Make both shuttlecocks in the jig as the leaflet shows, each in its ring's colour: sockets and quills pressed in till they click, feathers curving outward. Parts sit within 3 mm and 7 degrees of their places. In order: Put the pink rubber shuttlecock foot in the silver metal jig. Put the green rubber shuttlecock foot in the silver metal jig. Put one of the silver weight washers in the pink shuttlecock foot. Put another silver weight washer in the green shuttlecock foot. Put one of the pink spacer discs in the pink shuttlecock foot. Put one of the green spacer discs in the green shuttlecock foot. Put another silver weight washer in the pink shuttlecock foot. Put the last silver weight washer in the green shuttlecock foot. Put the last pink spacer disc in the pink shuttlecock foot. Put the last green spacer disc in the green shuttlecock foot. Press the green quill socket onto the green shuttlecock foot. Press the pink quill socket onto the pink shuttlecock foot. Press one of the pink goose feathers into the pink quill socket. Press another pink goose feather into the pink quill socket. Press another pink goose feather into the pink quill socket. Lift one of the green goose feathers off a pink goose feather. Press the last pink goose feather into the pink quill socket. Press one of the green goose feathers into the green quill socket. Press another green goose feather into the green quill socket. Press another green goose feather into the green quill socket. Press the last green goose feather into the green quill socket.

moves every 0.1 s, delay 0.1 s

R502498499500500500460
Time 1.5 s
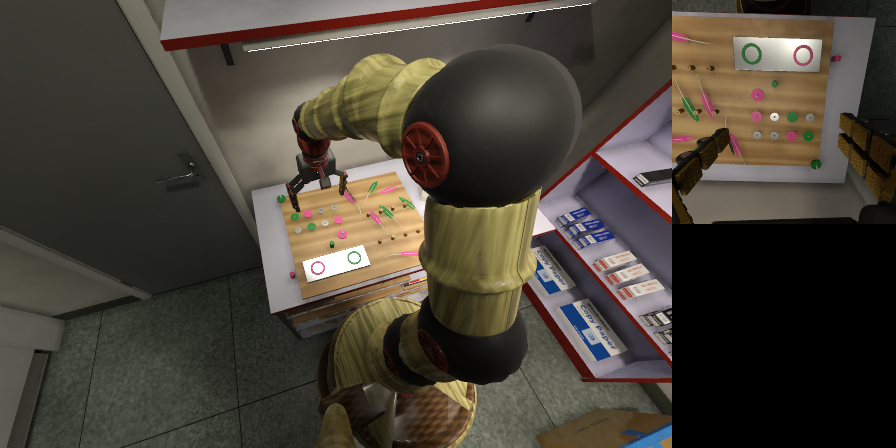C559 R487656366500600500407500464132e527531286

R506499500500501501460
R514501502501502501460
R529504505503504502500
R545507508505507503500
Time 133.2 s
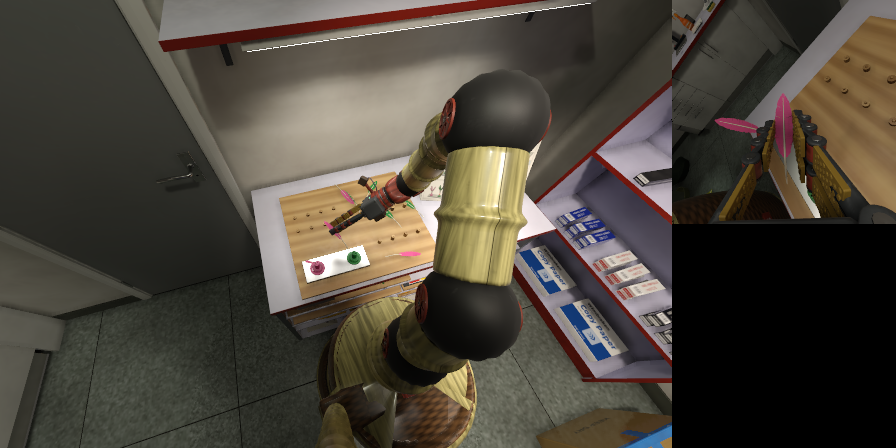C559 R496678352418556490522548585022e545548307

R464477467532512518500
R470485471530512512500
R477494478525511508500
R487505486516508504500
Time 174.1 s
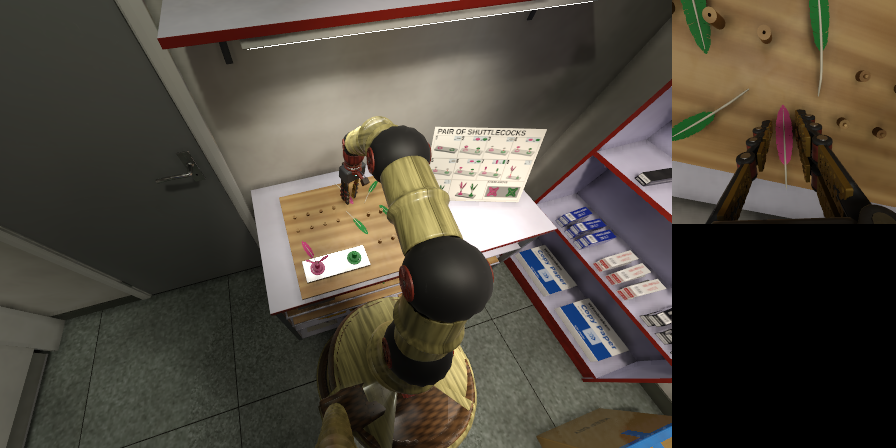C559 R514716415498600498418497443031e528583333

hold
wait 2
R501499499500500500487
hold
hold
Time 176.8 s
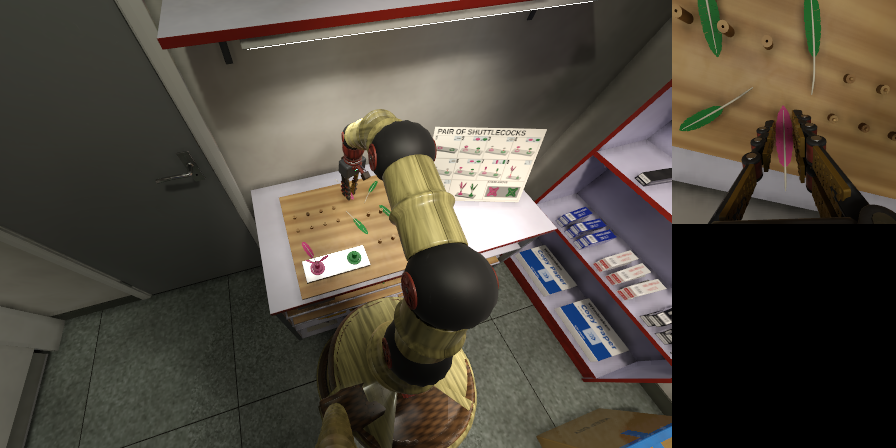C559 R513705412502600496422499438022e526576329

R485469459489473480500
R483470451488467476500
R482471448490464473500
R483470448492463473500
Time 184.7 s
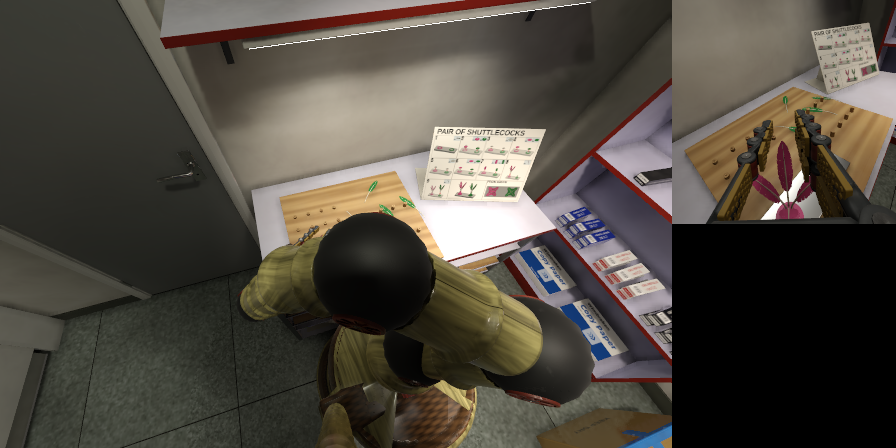C559 R490668345552535578581509442032e509557273

R531510524508533527500
R533512523510535527500
R533511522511535526500
R532512523513536524500
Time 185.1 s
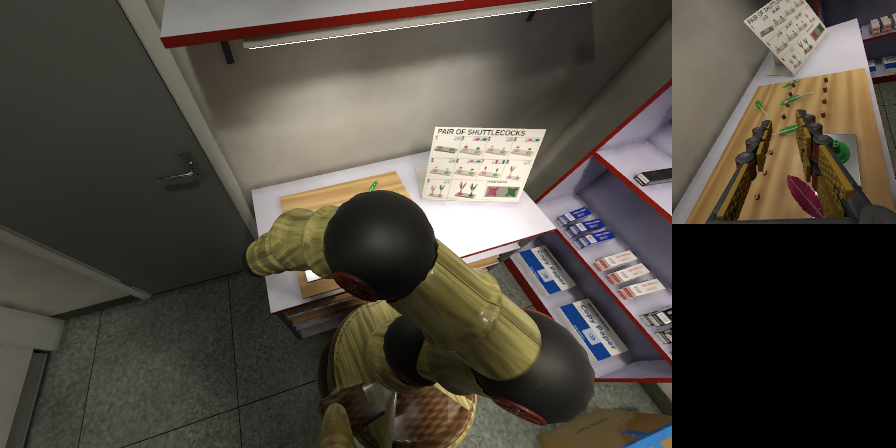C559 R502673354568550554537540416032e512558281

R531511523514536522500
R530511523514536520500
R529511522515536519500
R530511522516537518500
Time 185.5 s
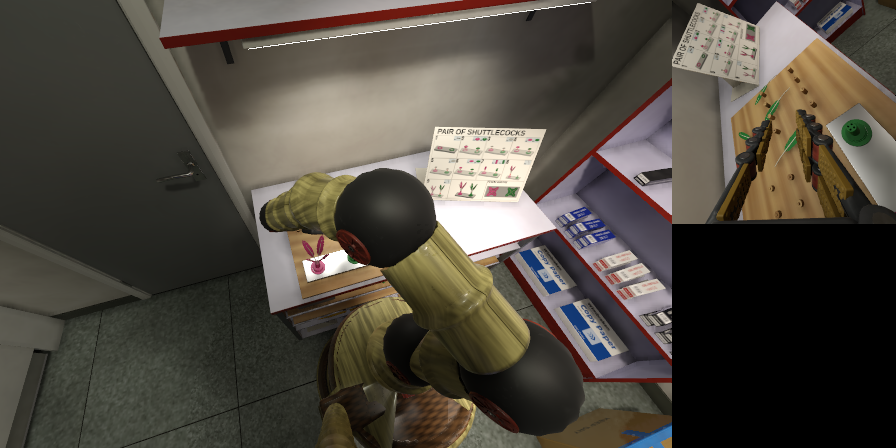C559 R514678364572564528478559422032e515560290

R530511522516538517500
R528510521516537515500
R526509520515535512500
R524509518514533510500
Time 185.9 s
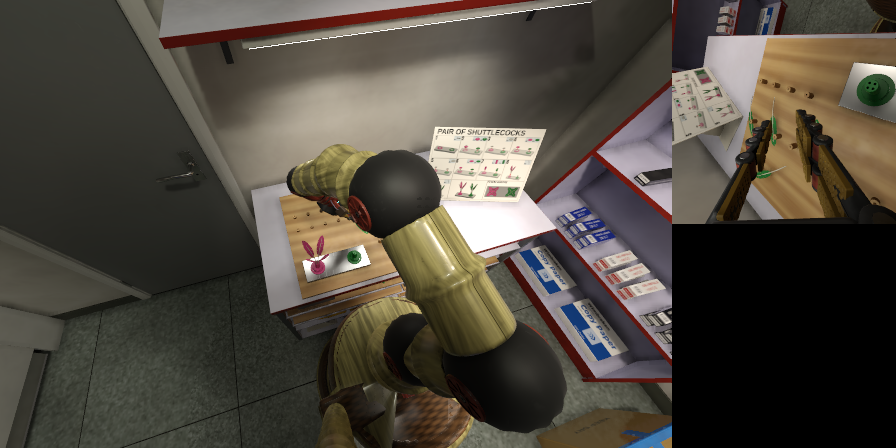C559 R526683372565576506432562461032e519563299

R524509518514533509500
R525509519515535509500
R526509521515537509500
R528510522515539509500
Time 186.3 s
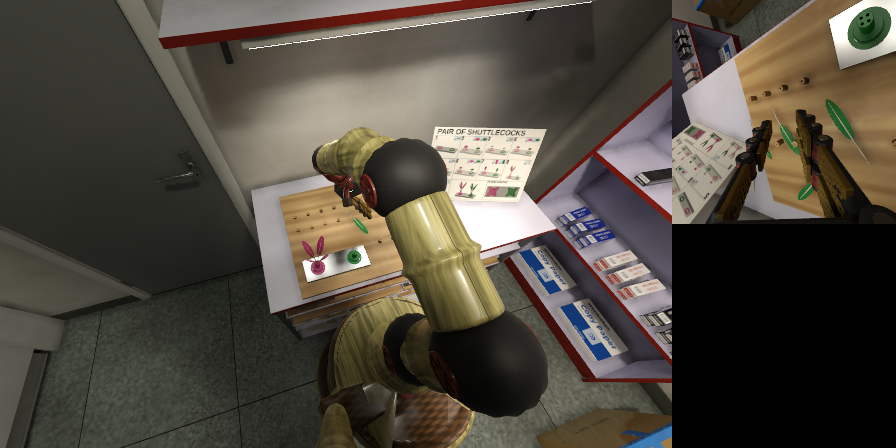C559 R535687380554584492417555512032e525566308

R528510523516541508500
R528510522516542507500
R527510522515541507500
R527510521514541506500
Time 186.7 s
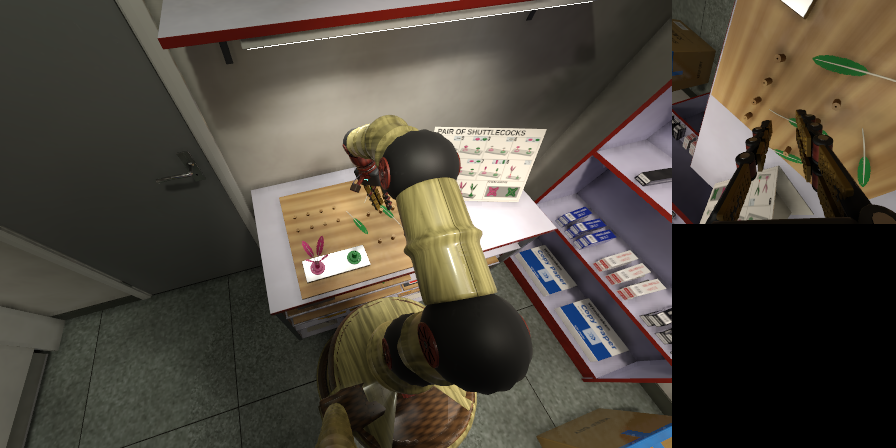C559 R546692390536592483436538567032e533570316

R527510522514542505500
R526510522513542505500
R526509521512542505500
R526509522512542505500
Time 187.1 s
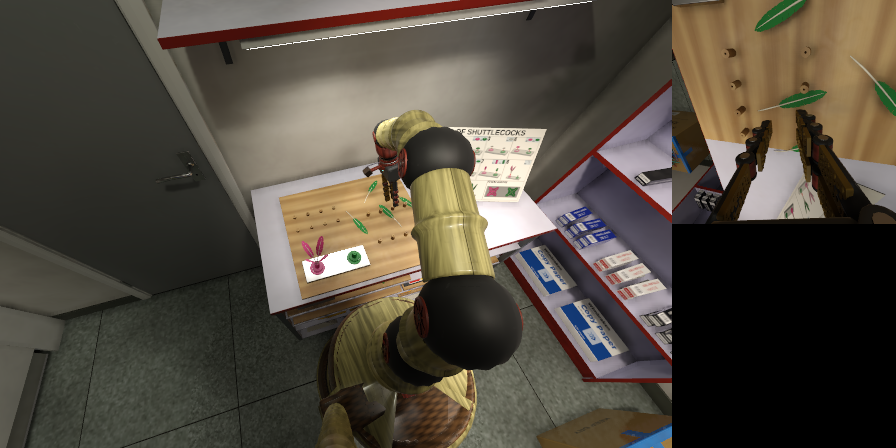C559 R557697399519597484484519597032e542574322

R526509522512542504500
R525510521512542504500
R523510520511540504500
R520513517509535503500
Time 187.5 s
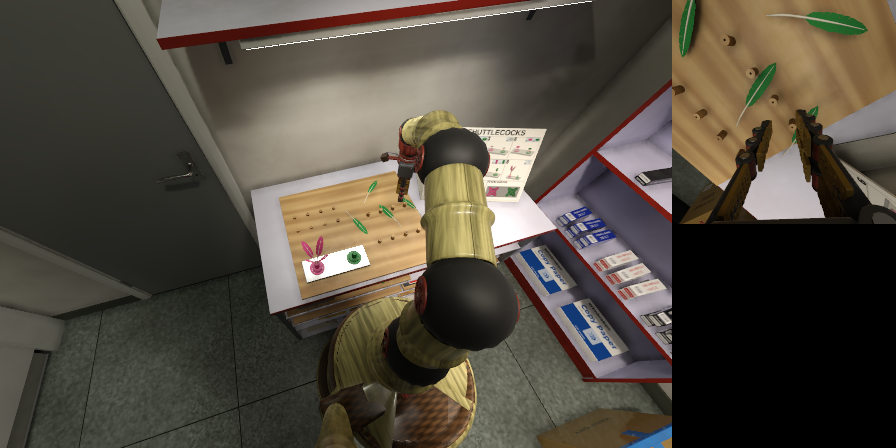C559 R567702408505600492542505590032e550578325

R516515514507528502500
R510517508505518502500
R504515504503509501500
R501511500502504500500
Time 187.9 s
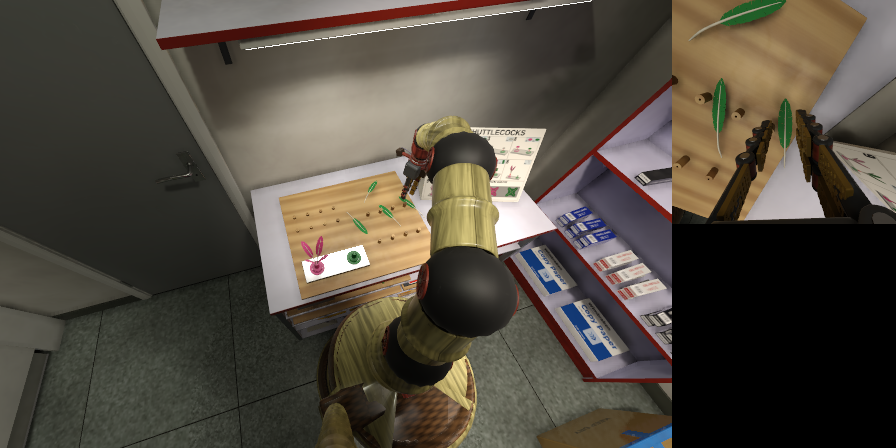C559 R573708414499600499571501571032e553583328

R500507499
Re498518497
R499500498
hold
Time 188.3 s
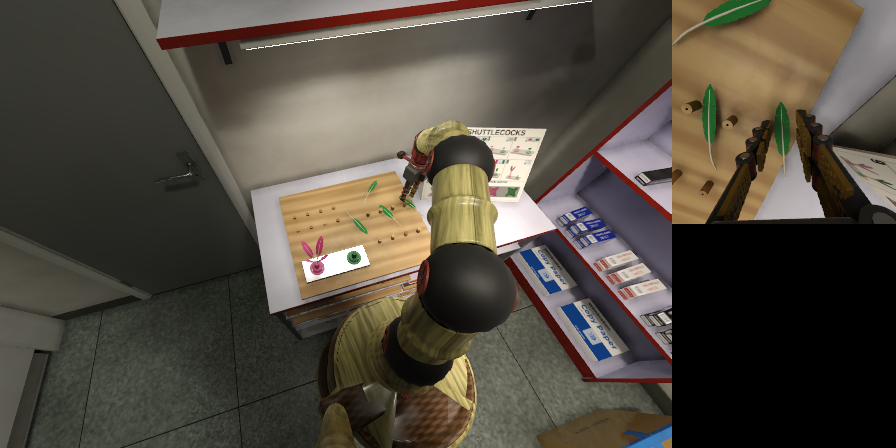C559 R574712414500600500572500569032e554584328

Re498513499
Re498513499
Re499511500
hold
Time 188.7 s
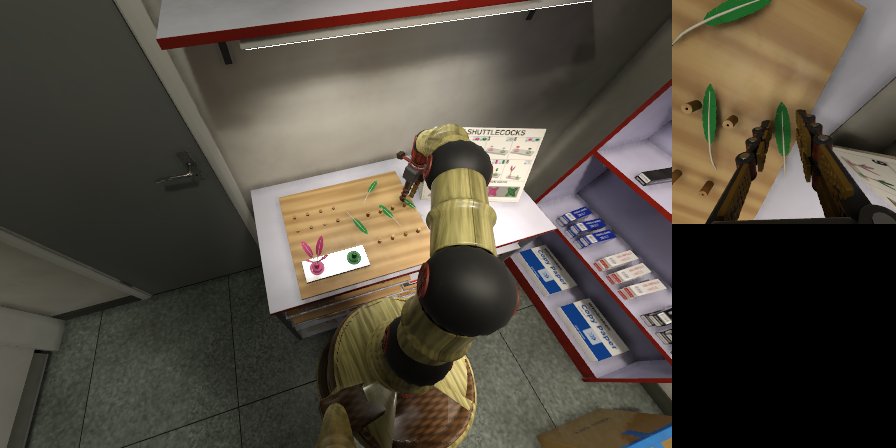C559 R573712414500600500572500569032e553586327

hold
R499502498
R499506497
R499509497
R499509498
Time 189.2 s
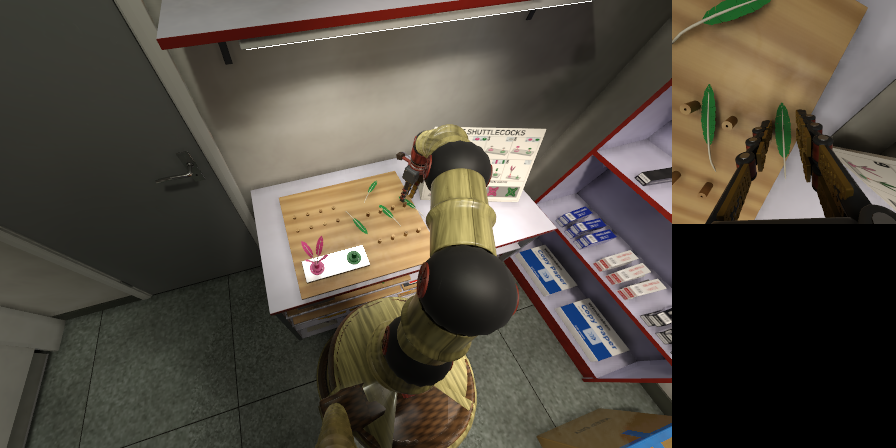C559 R573714414500600500572500569032e554587328

R499506498
R499503498
R499500499
R499500499499500500500
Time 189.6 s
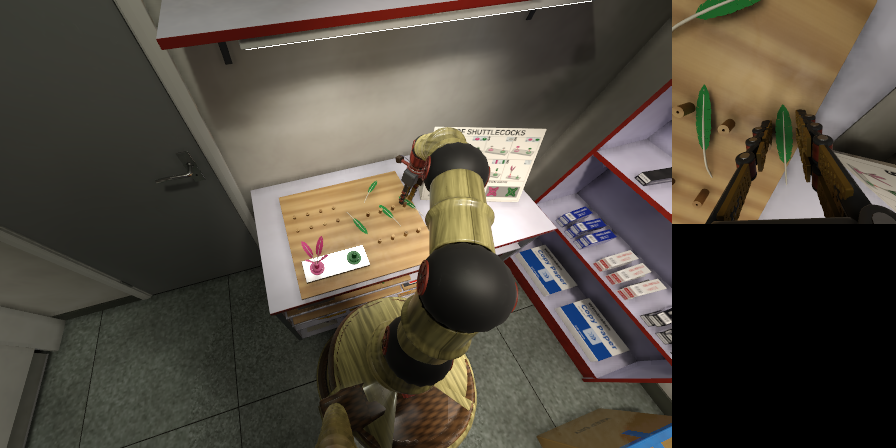C559 R573716414500600501572500569032e554588329

hold
R499500499500500500490
R499500499501500500486
hold
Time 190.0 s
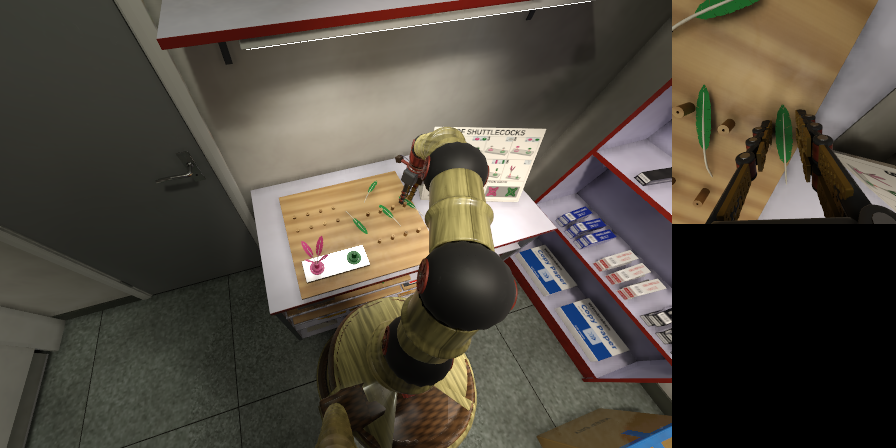C559 R573716414500600500572500569032e553588329

hold
R500500499
hold
hold
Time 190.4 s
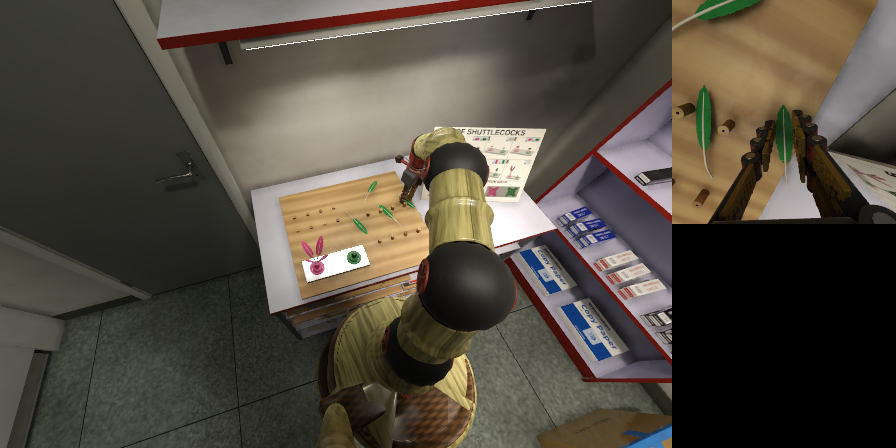C559 R573716414500600500572500569023e554588329

R500500498500500500493
R500499498500500500504
R500498498
R500494498
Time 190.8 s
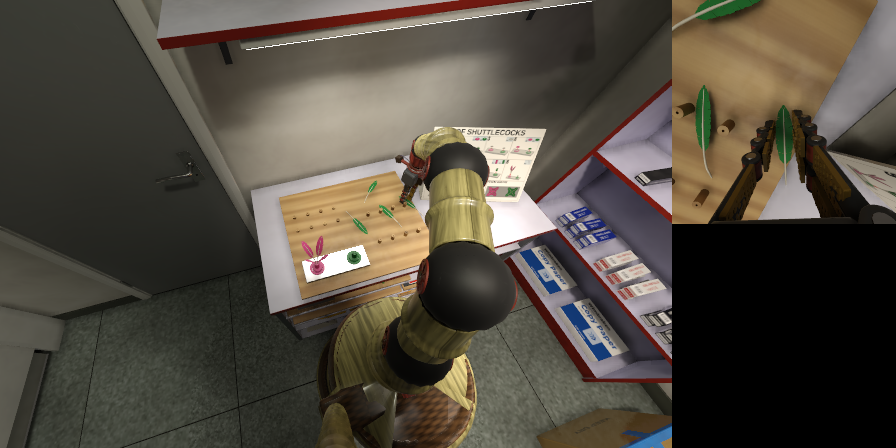C559 R573716414500600500572500569022e554588329

R500488498
R499482499
R499482499
R499485499
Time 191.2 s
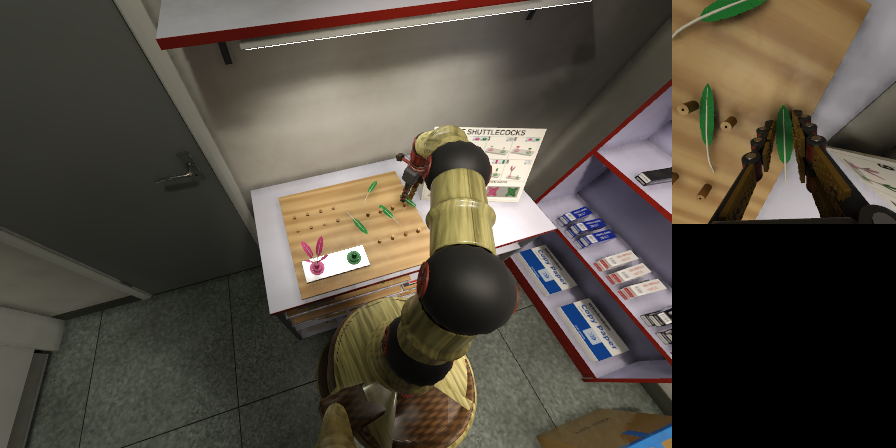C559 R573712413500600500572500569022e553585327

hold
hold
hold
hold
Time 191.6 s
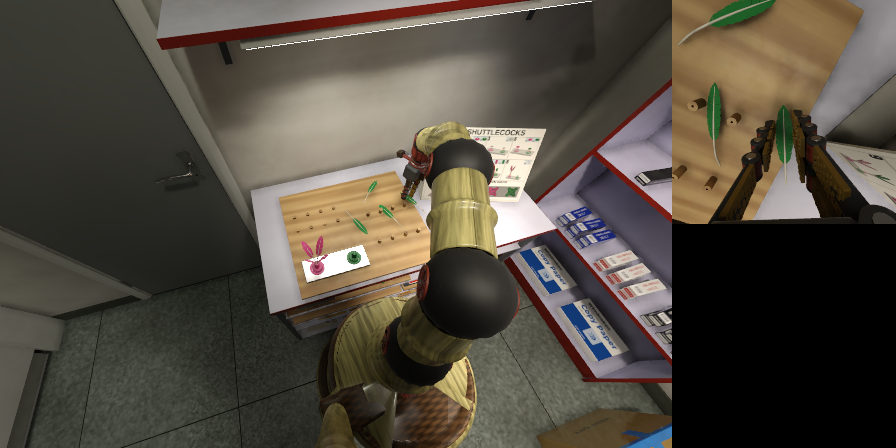C559 R573710414500600500572500569022e553584327

hold
hold
R499497498
R498497498
hold
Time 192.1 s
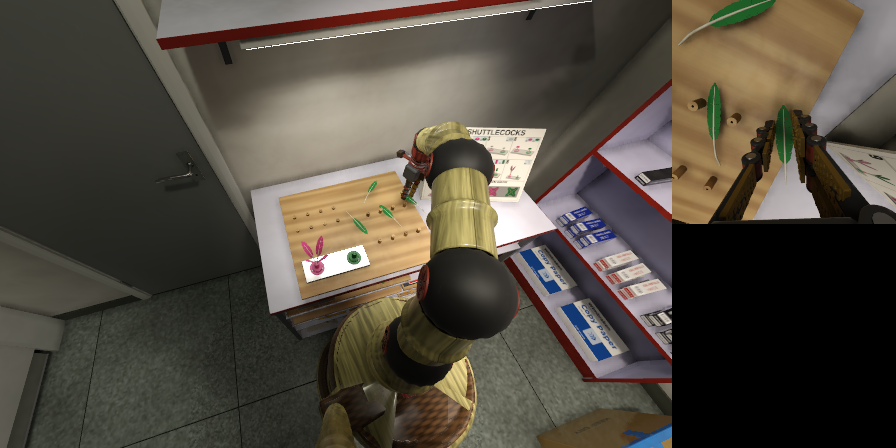C559 R573709413500600500572500569022e553584327

hold
hold
R499493498500499500500
R497487496499497500500
R493480490496488500500
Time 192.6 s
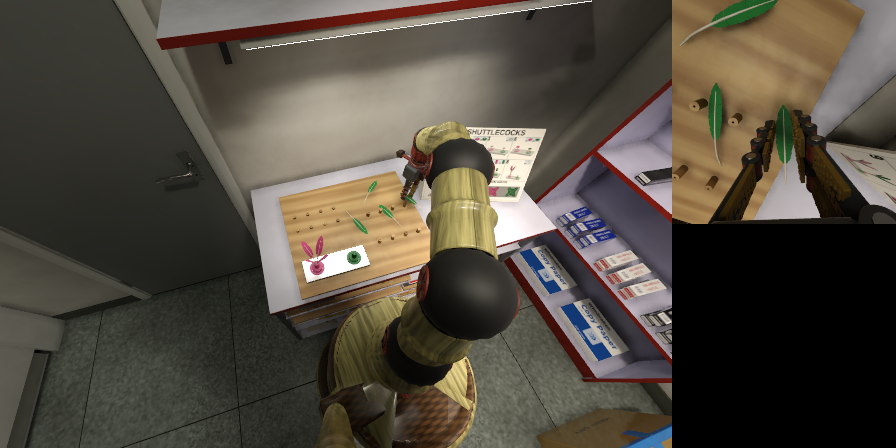C559 R573708413500600500572500570022e553583326

R487477482492478500500
R482477476489468500500
R478480471486462501500
R477482469484460502500
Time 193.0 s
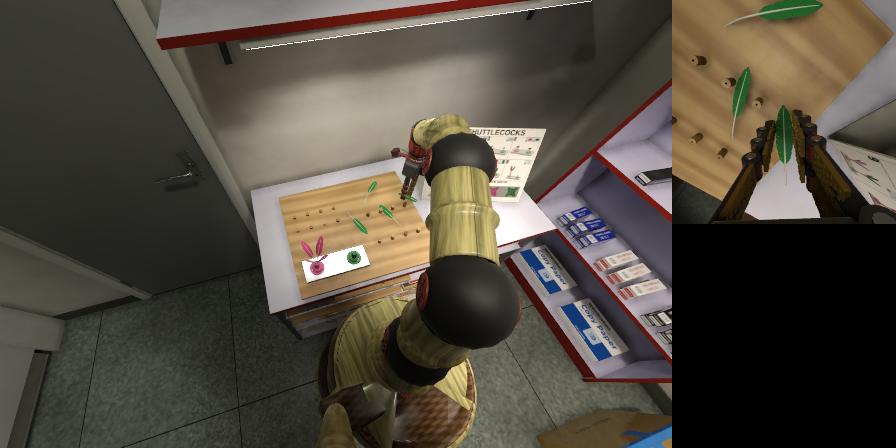C559 R567700406502599489544509589022e549577324

R477482469484459502500
R477481468483459503500
R476480467482458504500
R476480467481459505500
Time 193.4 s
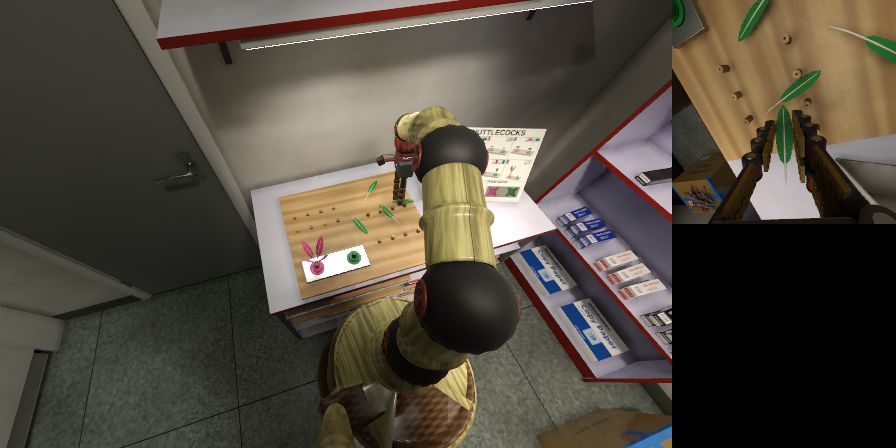C559 R558693394510595471489530595022e542573323

R477481467481459506500
R477480468480461506500
R477481468479462506500
R478482470480465506500
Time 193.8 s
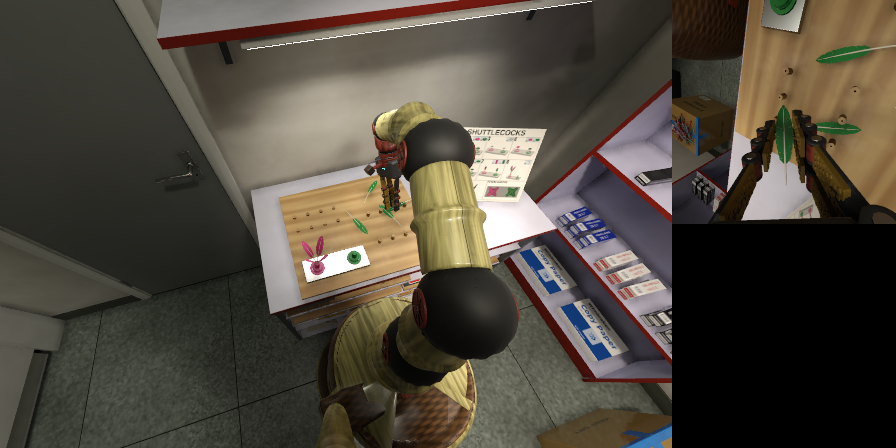C559 R549686381524587457440548563022e535570321

R480483473480468506500
R480482472479469506500
R480483470477467506500
R478481469476466506500
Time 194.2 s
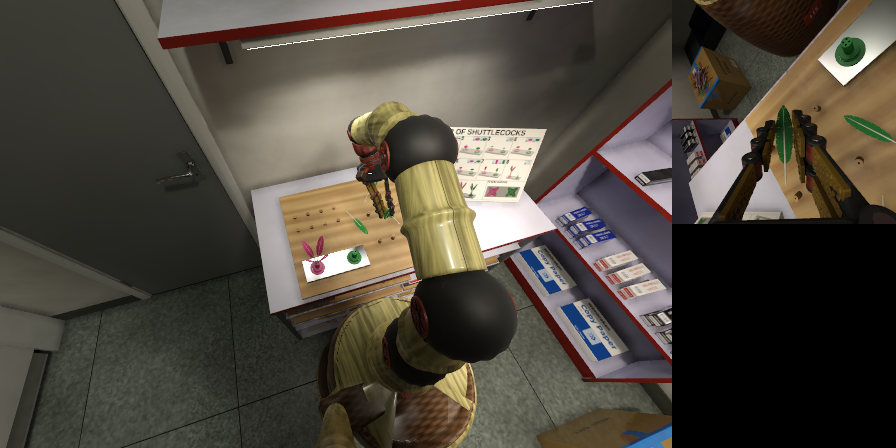C559 R541679370539576449416553514022e527567319

R477480468474467506500
R477479468472468506500
R477480468470468506500
R476480467468469505500
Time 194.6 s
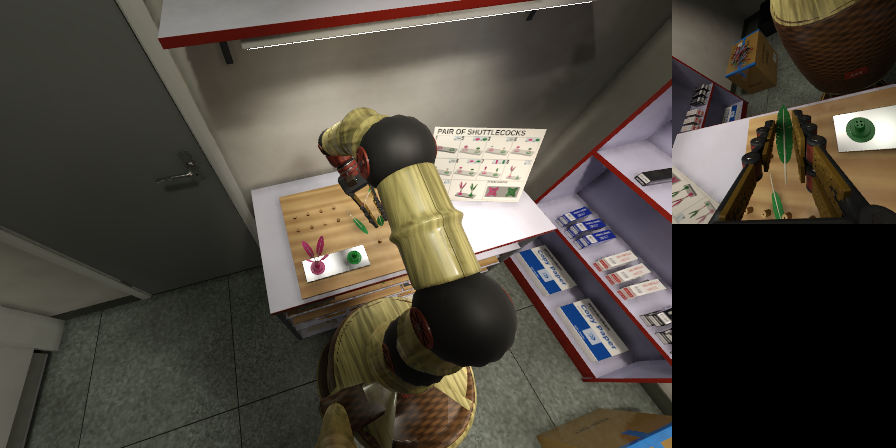C559 R532671358559561447419540457022e518565315

R477481467468471504500
R480486471472475503500
R484494477477481503500
R490505485484488502500
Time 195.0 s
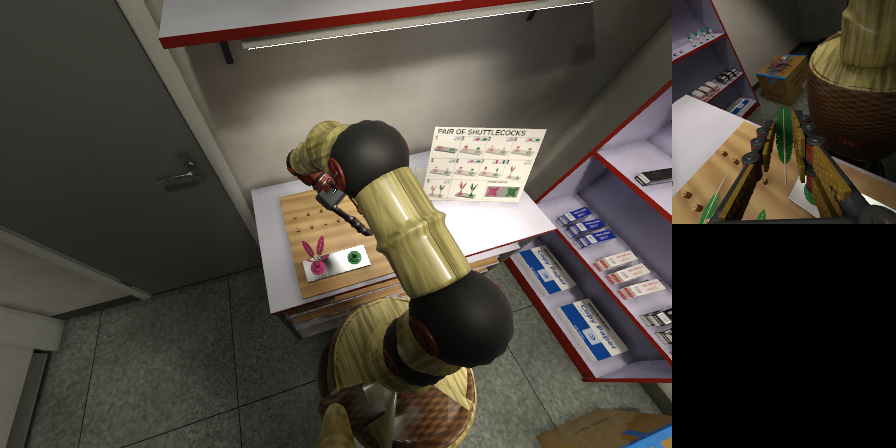C559 R523665346576544452443510418022e509565311

R496514492490493501500
R500519496
R501519498
R501514499
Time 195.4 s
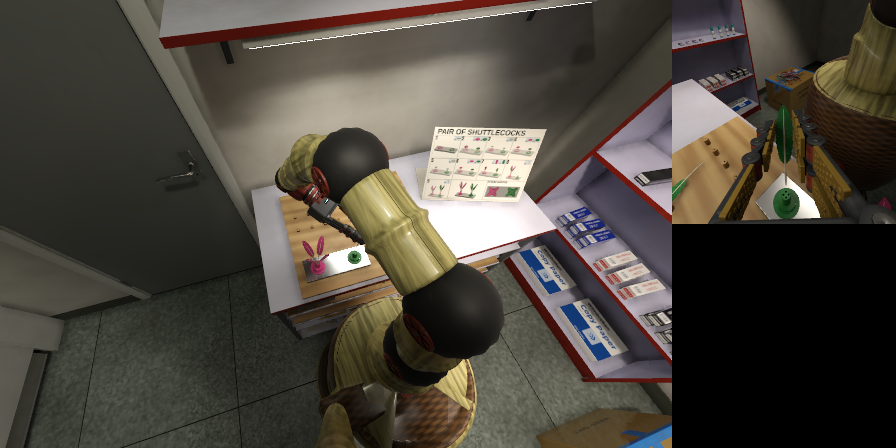C559 R521671343580539454451499413022e504569314

R501508499
hold
hold
R501499499
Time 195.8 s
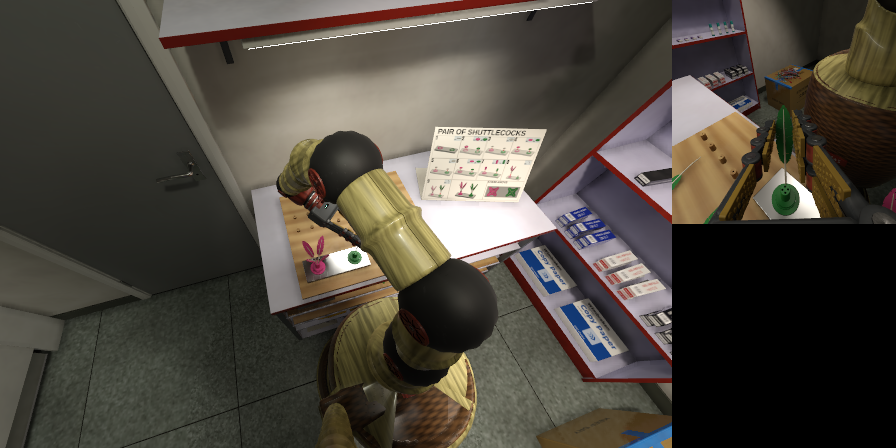C559 R520675343580539454450499413022e504570315

hold
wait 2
R502499500
R503499500
R503499500
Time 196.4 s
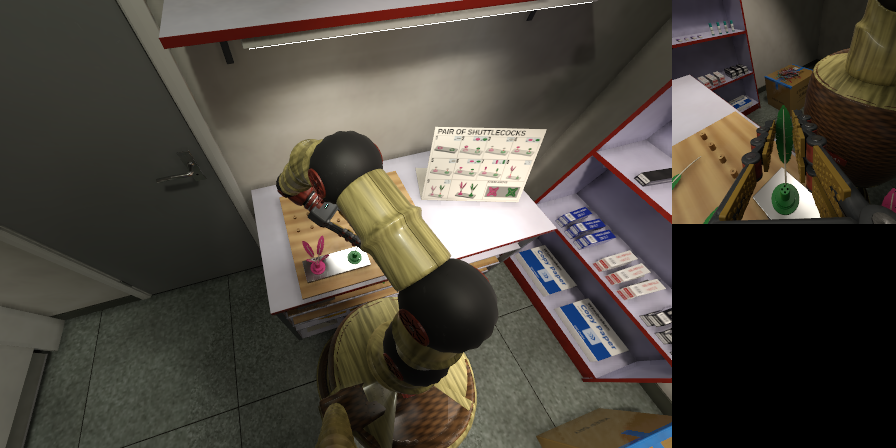C559 R520675343580539454450499413022e504570315

hold
hold
hold
R501501500
R501503500
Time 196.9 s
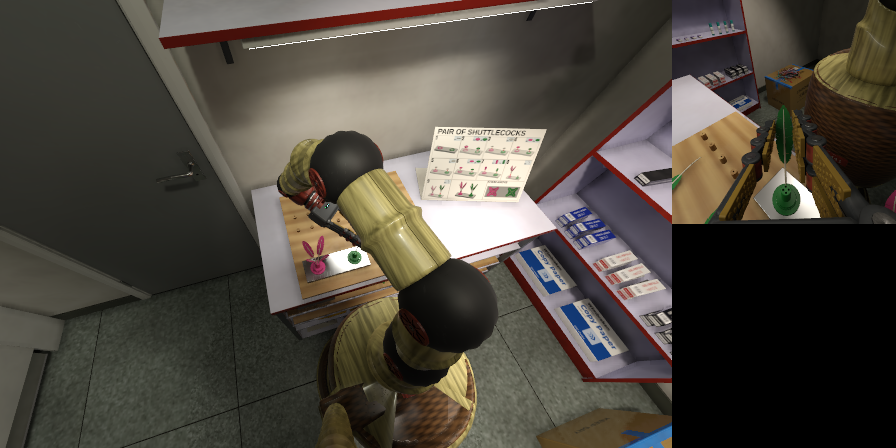C559 R521675343580539454450499413022e504571315

R501504500
R501504500
R502503499
R502502499
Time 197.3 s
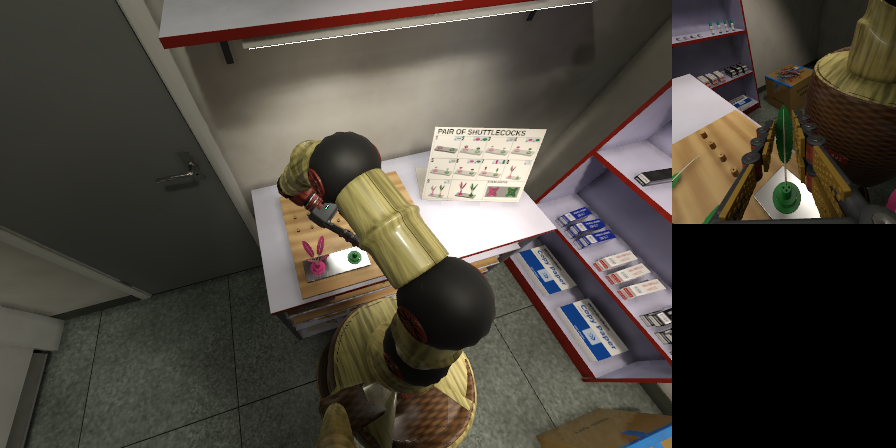C559 R521677343580539454450499413022e503572316

hold
R501501499
R501501499
R501501499
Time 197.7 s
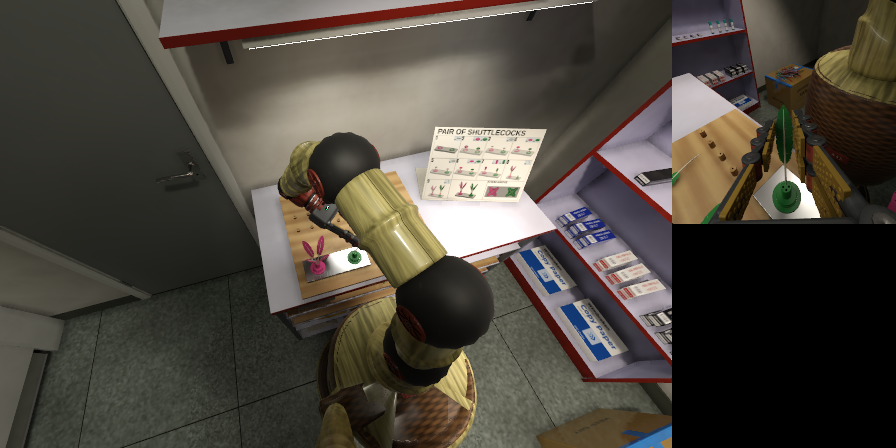C559 R521678343580539454450499413022e503573316

R502501499
R502503499
R502503499
R501503500
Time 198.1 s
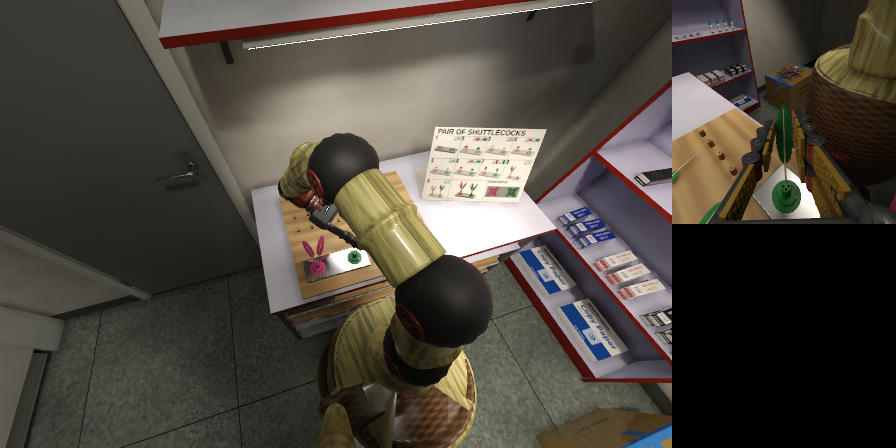C559 R521680343580539454450499413022e503573317

R501503500
R502504499
R502504499
R502503499
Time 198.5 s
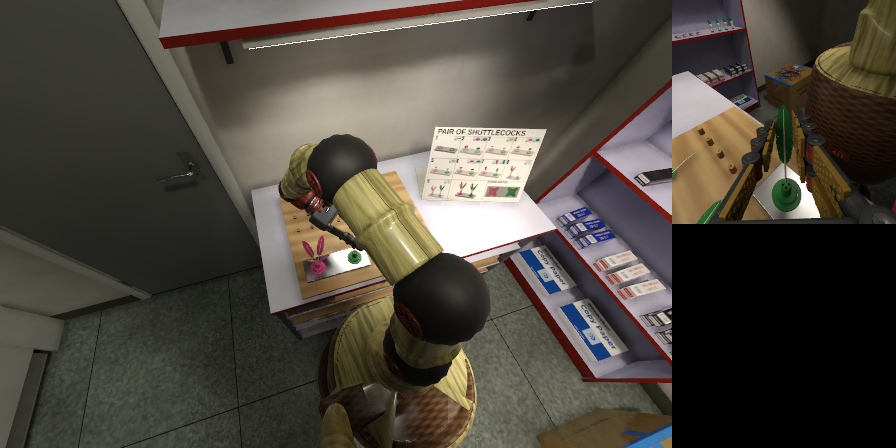C559 R521681343580539454450499413022e502574318

R501503500
R501499499
R501498500
hold
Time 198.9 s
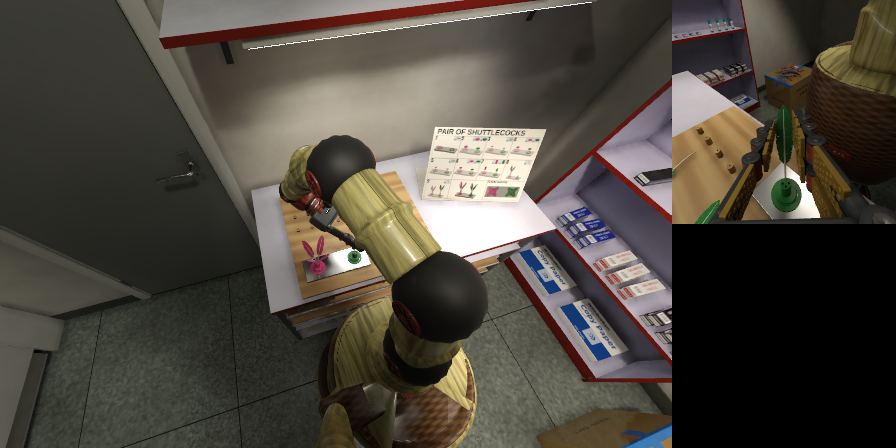C559 R521682343580539454450499413022e502575318

hold
hold
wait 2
R501499499501500501500
R501500499501500501510
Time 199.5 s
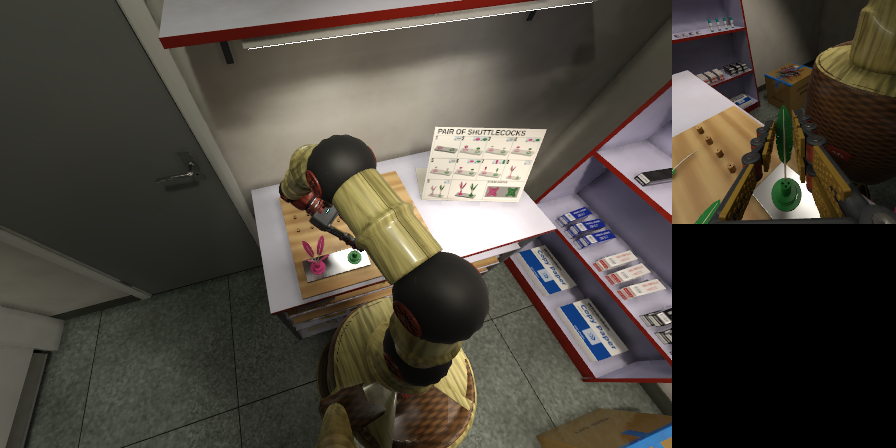C559 R521682343580539454451499413022e502574318

R501500499500500500506
R501499500500500500500
hold
hold
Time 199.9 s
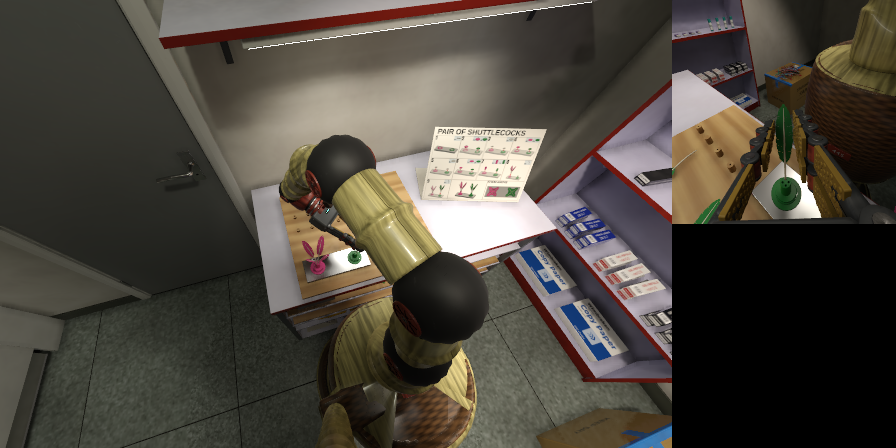C559 R521682343580539454451499413028e502574318

hold
hold
R501494499
R501488499
R501478499
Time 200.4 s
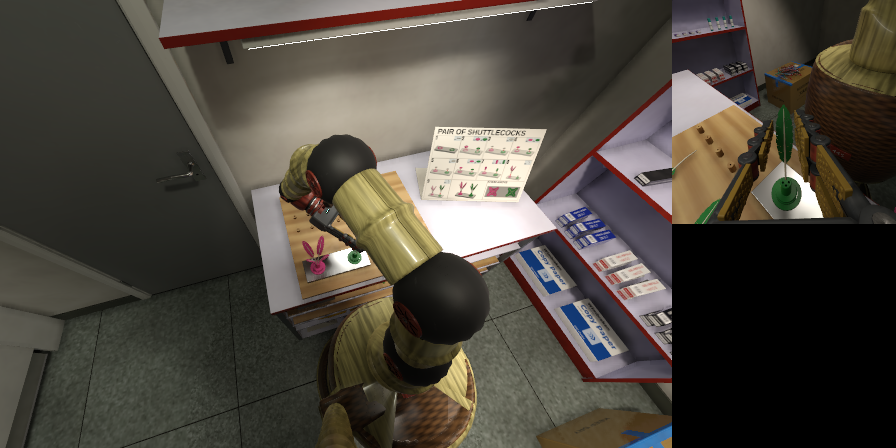C559 R521681343580540454451499413028e503573317

R502471500500500501503
R502470503501501504500
R503478508502503508500
R505499517506506517500
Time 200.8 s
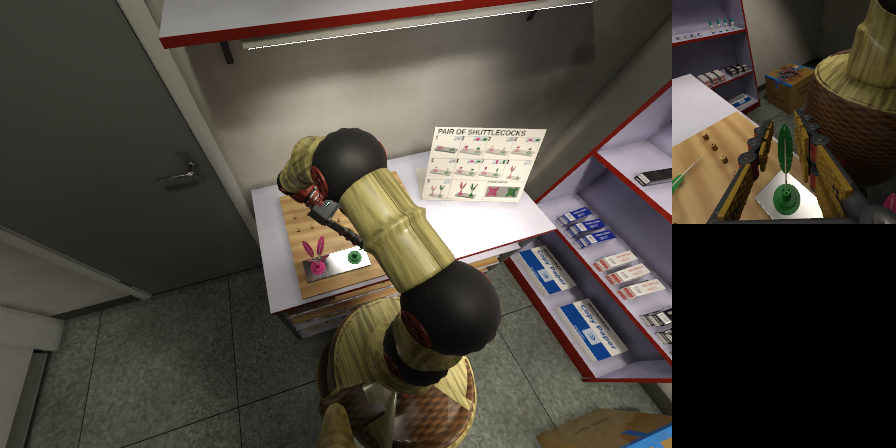C559 R521671344578543454450498413028e507565313

R508519525509509525500
R509529529513511529500
R508533529516511528500
R507535530520512527500
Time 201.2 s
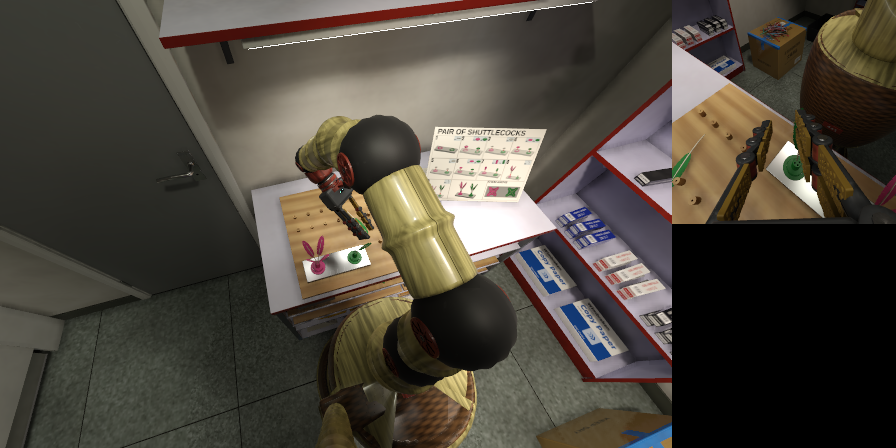C559 R523679354552572454441491420031e520561311

R507537531523513526500
R508538534526515524500
R508539535528516521500
R507538532527514516500
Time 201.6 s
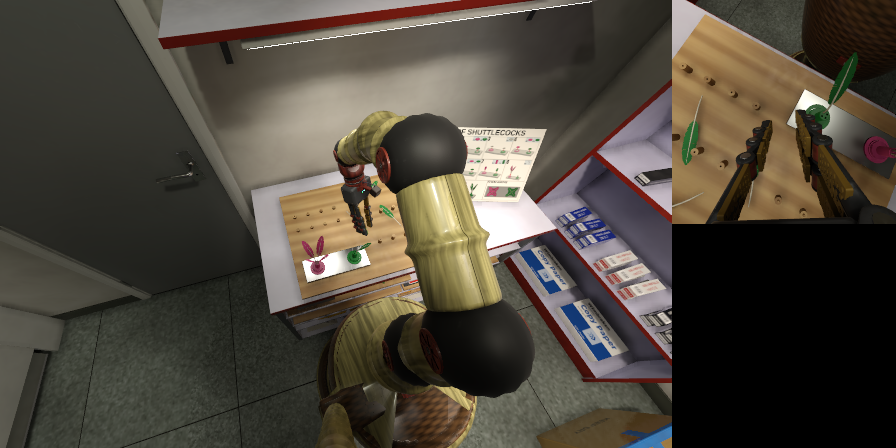C559 R526695368516595474429493430031e531560307

R506535525523512511500
R503529515516508507500
R502523507509504504500
R500515502
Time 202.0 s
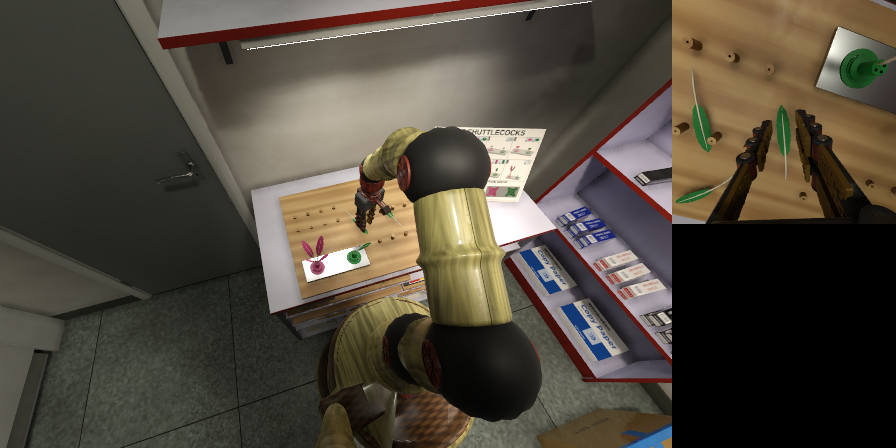C559 R528708377499600499420499441031e534563307

R500509499
R500502499501500500500
hold
hold
